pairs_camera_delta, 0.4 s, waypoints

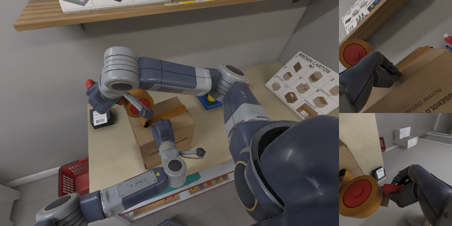R -182 -47 524, -5 -22 98, -78 62 10, 17, tips 15 30 123, 22 60 124, 3 63 124, -13 64 123, -28 65 110. L -23 63 672, -16 1 99, 19 98 2, 0, tips 12 -49 121, 21 -51 126, 3 -54 126, -13 -48 122, -28 -49 109. Base. Head -29 50. Camera 829, 0 -64 -77

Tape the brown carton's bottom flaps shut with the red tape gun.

R: position x=-52 y=+28 z=-12 rotation rx=+1.1 ry=+2.1 rz=-1.3 grip=-15 thumb thumb_x=+11 thumb_y=+35 thumb_z=-17 index index_x=-1 index_y=-14 index_z=-5 middle middle_x=+0 middle_y=-4 middle_z=-2 ring ring_x=+1 ring_y=-7 ring_z=-2 little little_x=+2 little_y=-4 little_z=-1 | L: position x=-2 y=+3 z=+4 rotation rx=-0.5 ry=+0.0 rz=-0.2 thumb thumb_x=+3 thumb_y=+1 thumb_z=+1 index index_x=+0 index_y=+6 index_z=-2 middle middle_x=+0 middle_y=+4 middle_z=-2 ring ring_x=+0 ring_y=+2 ring_z=-1 little little_x=+0 little_y=+0 little_z=+0 | base forward=+0 left=+0 turn_left=+0.0
